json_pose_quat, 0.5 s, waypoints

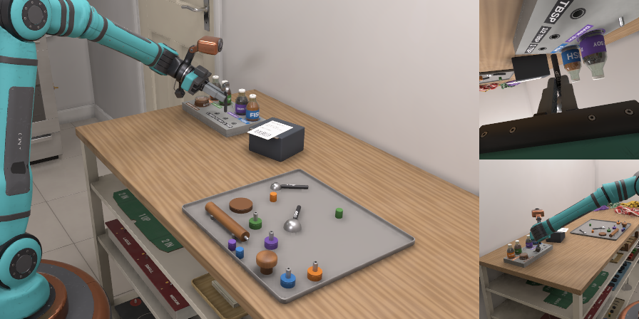R 721 311 103, 72 -53 -45, 59 80 0, 8. Base. Camera 275 -1255 680, 27 86 -44, 95 -30 0
{"arm": {"position": [0.721, 0.311, 0.103], "rotation": [0.497, 0.265, 0.810, -0.165], "gripper": 0.008}, "base": [0.000, 0.000, 0.000]}

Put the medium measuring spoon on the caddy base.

{"arm": {"position": [0.723, 0.321, 0.089], "rotation": [0.503, 0.257, 0.809, -0.160], "gripper": 0.000}}
